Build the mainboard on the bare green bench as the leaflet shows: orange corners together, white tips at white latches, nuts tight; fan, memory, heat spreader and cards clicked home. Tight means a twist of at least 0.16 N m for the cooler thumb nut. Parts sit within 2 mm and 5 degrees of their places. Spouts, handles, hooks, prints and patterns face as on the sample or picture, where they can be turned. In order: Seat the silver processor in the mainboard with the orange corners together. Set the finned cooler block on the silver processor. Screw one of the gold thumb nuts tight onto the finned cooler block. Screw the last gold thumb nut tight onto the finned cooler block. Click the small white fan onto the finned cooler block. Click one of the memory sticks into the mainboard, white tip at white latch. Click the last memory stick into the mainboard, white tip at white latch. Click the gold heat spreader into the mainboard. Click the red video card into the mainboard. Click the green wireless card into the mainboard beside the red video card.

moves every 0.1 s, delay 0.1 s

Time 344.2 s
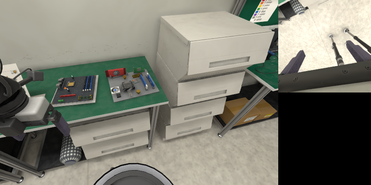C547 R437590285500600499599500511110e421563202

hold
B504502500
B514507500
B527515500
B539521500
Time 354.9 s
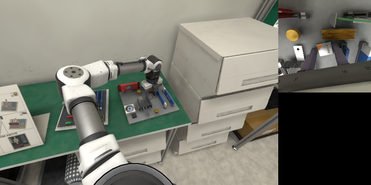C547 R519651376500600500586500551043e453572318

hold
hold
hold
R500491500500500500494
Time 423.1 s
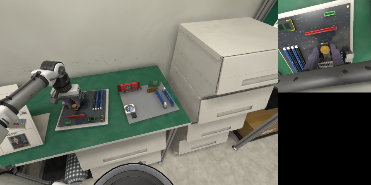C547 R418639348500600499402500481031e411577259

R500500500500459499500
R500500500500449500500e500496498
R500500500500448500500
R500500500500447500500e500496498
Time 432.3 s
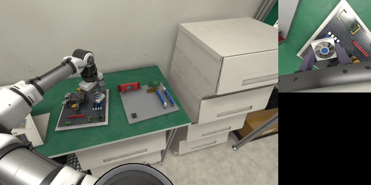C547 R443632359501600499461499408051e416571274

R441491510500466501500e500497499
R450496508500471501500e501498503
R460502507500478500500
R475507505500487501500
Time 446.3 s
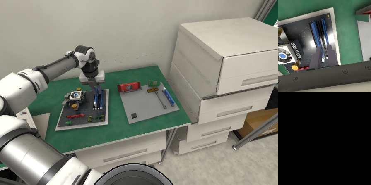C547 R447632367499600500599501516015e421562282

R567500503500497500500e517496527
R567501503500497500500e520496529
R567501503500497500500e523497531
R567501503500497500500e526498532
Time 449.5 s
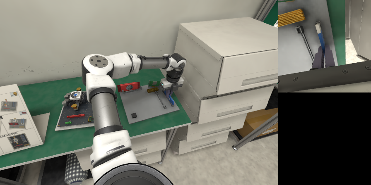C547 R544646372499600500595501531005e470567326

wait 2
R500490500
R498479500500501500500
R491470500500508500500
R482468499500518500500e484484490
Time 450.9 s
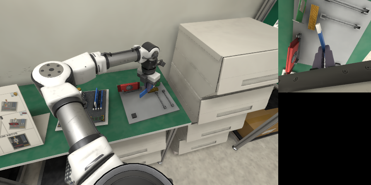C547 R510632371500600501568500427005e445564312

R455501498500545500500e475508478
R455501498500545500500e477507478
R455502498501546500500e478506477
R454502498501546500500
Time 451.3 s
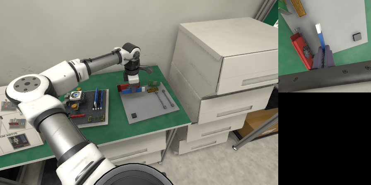C547 R491633370501600500509500400005e434567302

R454502498501545501500
R455501499500545501500e485508481
R455501499500546500500e486504480
R455502498500546500500e487506481
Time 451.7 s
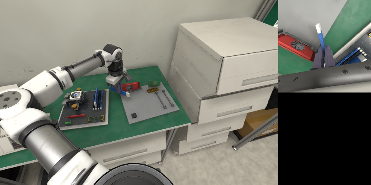C547 R472633369501600500446500416005e426571293

R455502498500544500500e488506481
R457503498500542500500e490508484
R463506499500537500500e492507486
R472509499501529500500e494508490
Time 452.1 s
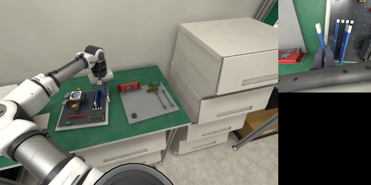C547 R452635368501600499405501469005e420575284

R484511499500518500500e497507495
R492511500500508500500e499506499
R497508500500503500500
hold
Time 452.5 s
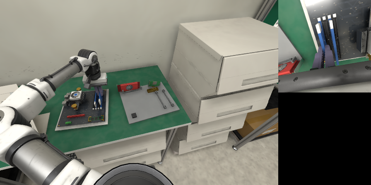C547 R447639368501600499401501485005e419576283

hold
hold
R501502500500500501500
R501504500500500502500
R500505500
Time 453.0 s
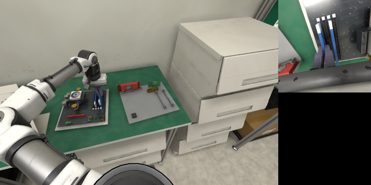C547 R447640368500600499401500486005e419577283

R500505500
R500505500
R500506500
R500506500
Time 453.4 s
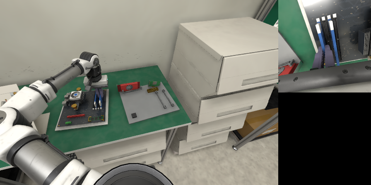C547 R447642368499600499401499486005e419578283

R500506500
R500507500
R500509500
R500510500
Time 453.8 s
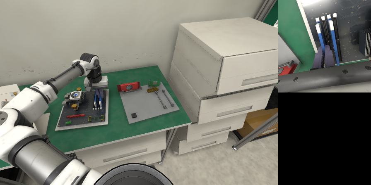C547 R447643368499600499401499486005e419579283

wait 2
R500505499
R500500499
R500499499
hold
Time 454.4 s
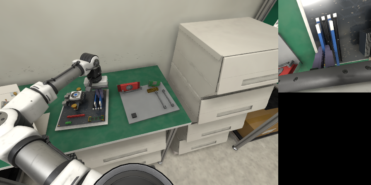C547 R447643368500600499401499486005e419579283

hold
R500499500499500500510
hold
hold
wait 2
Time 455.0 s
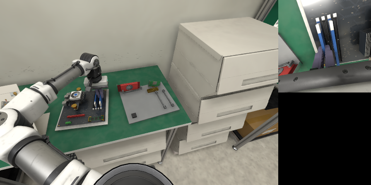C547 R447642368500600499401499486015e419579283

R500500500500500500500
hold
hold
R500490500e500491499
R502480500
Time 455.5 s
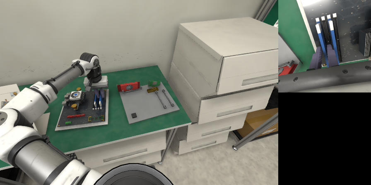C547 R447642368500600499401499486015e419578283

R514474503500499500500
R529476507500498500540
R545482512500497500540e515488524
R556489515500497500540e520492531
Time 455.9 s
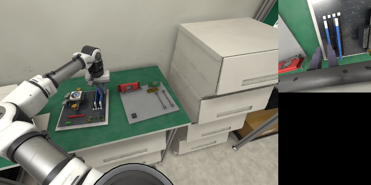C547 R455632370500600499401499483016e423573288

R561493516500496500540e525495536
R561494516500496500540e527496535
R561494516500496500532e530497535
R562495516500496500500e533496534
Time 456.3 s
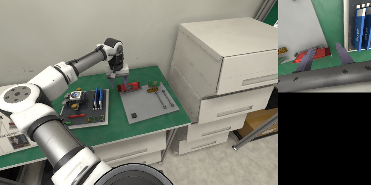C547 R477629376499600499402499479065e431571299

R562498516500496500500e536497533
R561501516501496500500e538500532
R559508516501496499500e539505530
R555516515500496499500e539510527
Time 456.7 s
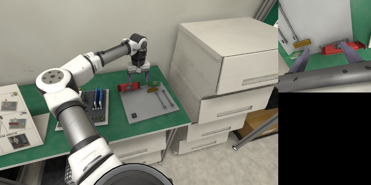C547 R503628383499600499404499473083e446570314

R542525511500497500500e532512520
R528529507501498500500
R513525503
R504517501
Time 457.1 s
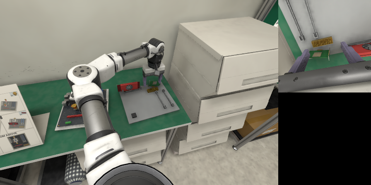C547 R522637387499600499405499468083e460574323

R500508500
R500502500
R500500500
hold
R500502500
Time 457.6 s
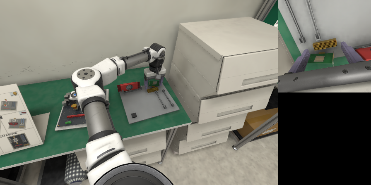C547 R523641388500600500405500468083e460577323

R500510500
R499518500
R499518501
R500512501
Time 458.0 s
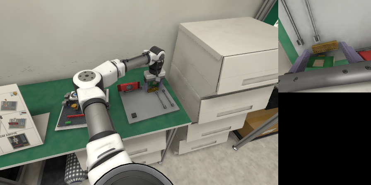C547 R523647388500600500405500468083e460580323

R501506500
R500502499
hold
R499500500500500500460
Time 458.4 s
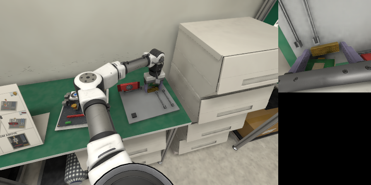C547 R523649388500600500405500468083e461581323

R500500500500500500460
R500500500500500500460
hold
hold
R500500500500500500460
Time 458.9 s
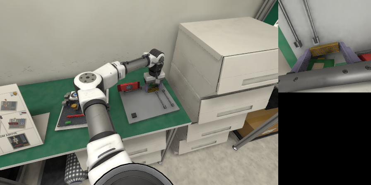C547 R523649388500600500405500468069e460581323

R500500500500500500490
R500500500500500500490
R500500500500500500490
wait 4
R500491500
R499481499e500487500
R490475493500501500500e489484494
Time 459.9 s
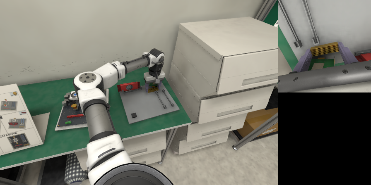C547 R523646388500600500405500468068e460579323

R479477485e477485487
R465485476500502500500e464488478
R455494469499503500500e456495470
R450497465499503500500e454495464
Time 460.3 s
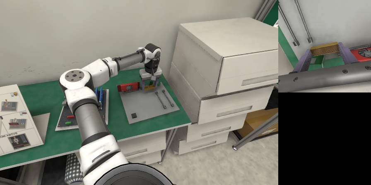C547 R512639380499600501404499471068e446575314

R449498464499503500500e455497460
R449499464499503500500e458497457
R449499465499504500500e461497454
R449499464499504500500e465498452
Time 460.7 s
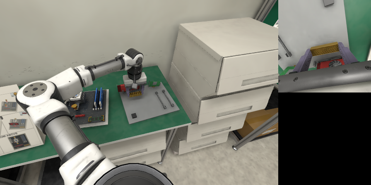C547 R490639365500600500403500475068e428574296

R449498465500503500500e468499449
R449498465500503500500e472497447
R449499465499503501500e476499447
R450499465499503501500e481499448
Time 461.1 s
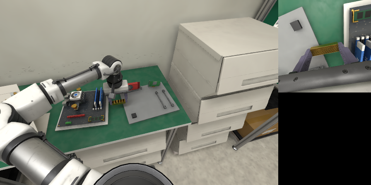C547 R472638352500600500402500479068e418573280

R453500467500503500500e485498448
R460503471500502500500
R468507477499502500500
R480511487
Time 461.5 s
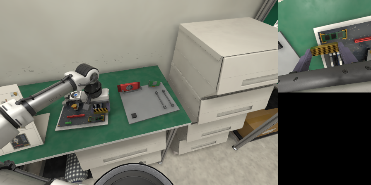C547 R451639337500600500401500484068e411573255

R491512494
hold
R500502500
hold
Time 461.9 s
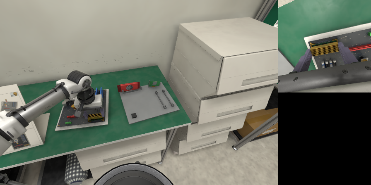C547 R447642335499600499401499484068e411575253

hold
R500502500501501500500
R500504500
R500505500
R500505500
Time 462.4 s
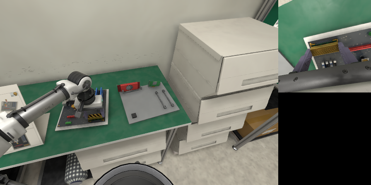C547 R447643335500600500401500485068e410576253

R500506500
R500508500
R500509500
R500511500
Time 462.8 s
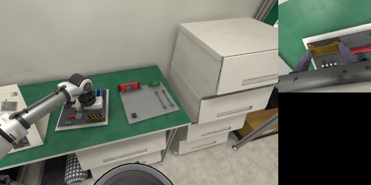C547 R447645335499600500401499485068e410577253

R500511500
hold
hold
R500505500e501498502
R500500500
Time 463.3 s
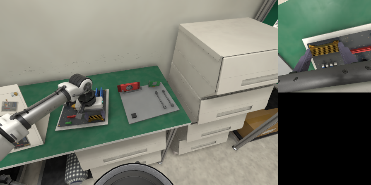C547 R447646335500600500401500485068e410578253

R500499500
hold
hold
R500499500500500500510
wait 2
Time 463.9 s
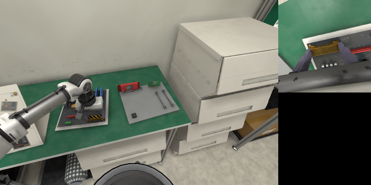C547 R447645334500600499401500485068e410576253

hold
hold
hold
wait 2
R500491501
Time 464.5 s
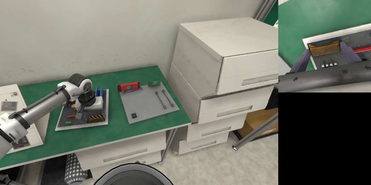C547 R447645334500600500401500485078e410576253

R502481504500497500500
R510473514500487501500
R519473526499477500460e507483532
R528478538499467500460e512485547
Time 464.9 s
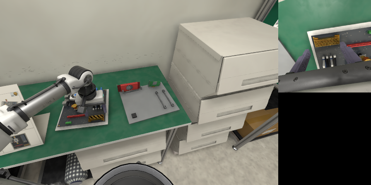C547 R450637339499600500404499473078e411573256

R534484545500459500460e517487554
R538488548500456500500e521489555
R538489549500455500460e526489555
R537490550500455500467e529492552
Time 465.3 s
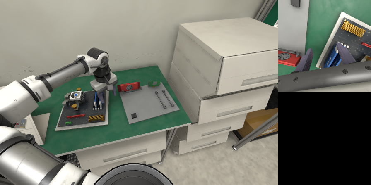C547 R466629360500600498441499419048e421566283

R536489549501455500500e532493549
R534490546501458500500e533494544
R532492542500462500500e533495538
R526497535500468500500e529497530
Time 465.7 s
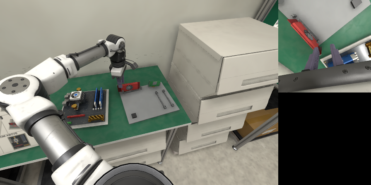C547 R479626377500600499492499400030e431564298

R520503527501475500500
R512508516501485500500
R505510507501493500500
R501507502
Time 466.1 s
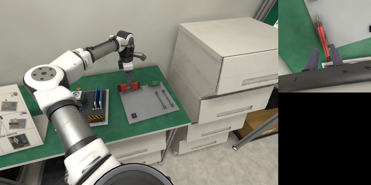C547 R486627387501600499523499403030e442564309

R500503501500499500500
hold
hold
R500508499
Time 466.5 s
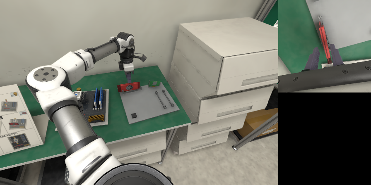C547 R487628388501600499524499403030e442566309

R500517500500500501500
R500523500
R500523500e500509502
R500517500e500505501
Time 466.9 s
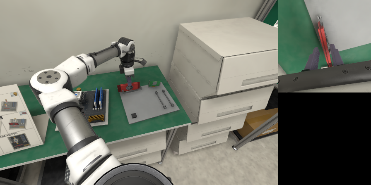C547 R486637388500600499524500403030e442570310

R500510500
hold
hold
R500500500500500500470
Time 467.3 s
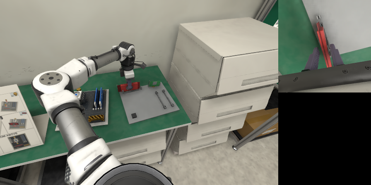C547 R486639388500600499524500403030e442571310

hold
R500500500
hold
hold
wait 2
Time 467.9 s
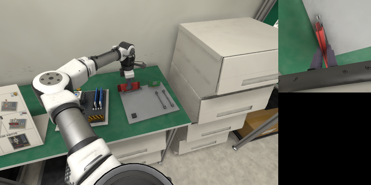C547 R486639388500600499524499403012e442571310

hold
R500489500
R498477498
R489464492500501500500e492480488
R477459483e484476479
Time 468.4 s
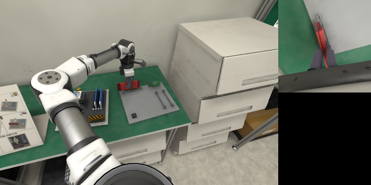C547 R486635387500600500524500403012e442569310

R463465473500501500500e473479466
R453477465500502500500e467486458
R448488461500502500500e466492453
R448493460500502500500e469495451
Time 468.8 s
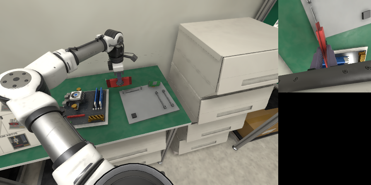C547 R472621377499600500522500402012e431560297

R447496459499502501500e473497451
R447496460499503501500e477498451
R447497460e480499449
R447500460500502500500e483502449
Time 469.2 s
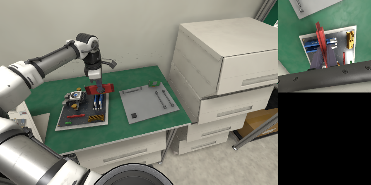C547 R450619360499600500519500402012e419559275

R448505461500502500500e486505450
R450512463500502500500e489508455
R460521470499502500500e492511465
R472526479e494514476
